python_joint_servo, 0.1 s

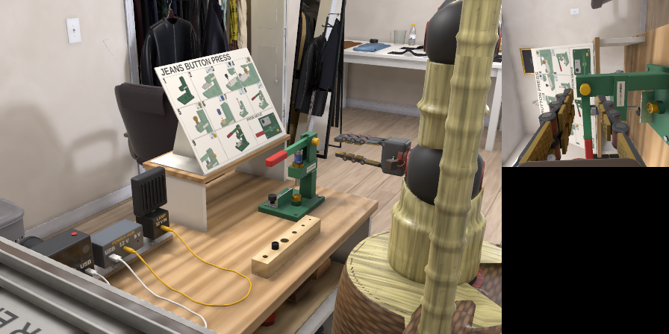R joints 78 1 76 81 101 85 -69, 398 -413 196, 100 1 -1, -1 0 -100, 34. Torso joints 256. Base. Camera -166 879 668, 52 -77 -36, -83 -56 0
arm.servo_j([1.358, 0.022, 1.328, 1.416, 1.759, 1.490, -1.201])
arm.gripper.move(0.034)
torso.move(0.256)
base.move(0.000, 0.000, 0.000)

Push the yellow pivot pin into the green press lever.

finish()
